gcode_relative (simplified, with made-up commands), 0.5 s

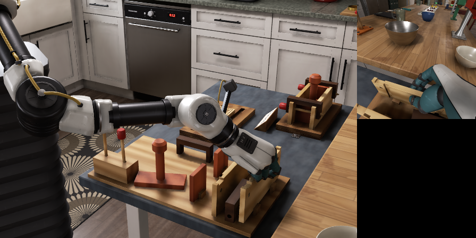R 481 -613 96, 43 25 -87, 49 -87 -1, 7, tips 15 35 124, 23 57 126, 7 57 125, -10 40 61, -21 40 55. Base. Camera -92 -1276 638, 43 79 -43, 88 -48 -1

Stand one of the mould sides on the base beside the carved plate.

G91 G1 X25.1 Y52.3 Z75.7 A0.8 B0.6 C-0.1 S0.0
M100 (ring) 0.1 0.9 -2.7
M100 (little) -0.9 1.0 -3.8
